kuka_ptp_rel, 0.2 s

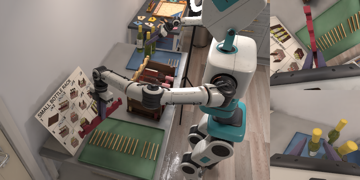R joints 75 79 -82 92 -92 34 -2, 614 -446 171, 74 18 -64, 24 -97 0, 72. L joints 98 33 -105 55 91 -89 91, 603 352 143, -1 19 -98, -94 34 7, 16. Torso joints 364. Base. Camera 132 1050 1060, 28 -69 -67, -93 -36 -1

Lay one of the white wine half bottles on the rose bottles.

R: PTP_REL {A1 -3.73, A2 -1.17, A3 -1.52, A4 -1.55, A5 -0.60, A6 -5.18, A7 -0.48}
L: PTP_REL {A1 3.55, A2 1.60, A3 1.70, A4 6.26, A5 2.07, A6 -3.42, A7 -8.08}
L: GRIP(0.0)
